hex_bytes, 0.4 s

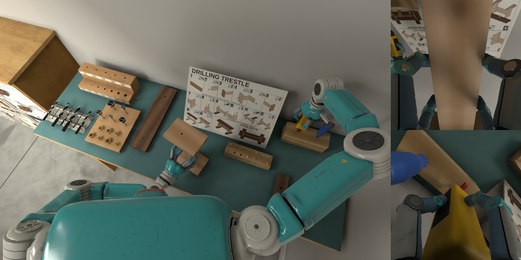R 397 854 446, 0 100 -1, -92 1 38, 34, tips 0 -25 122, 24 0 122, 0 23 122, -24 0 122. L -87 885 337, 59 0 81, -58 71 41, 79, tips 0 47 123, 45 0 122, 0 -45 122, -48 0 122. Base. Camera 1025, -6 90 44, 100 7 0

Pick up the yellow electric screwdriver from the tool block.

8047FB611800800800D758008008008008008008008008008008008008008008008008008007DF800800800800800800800800800800800800800800800
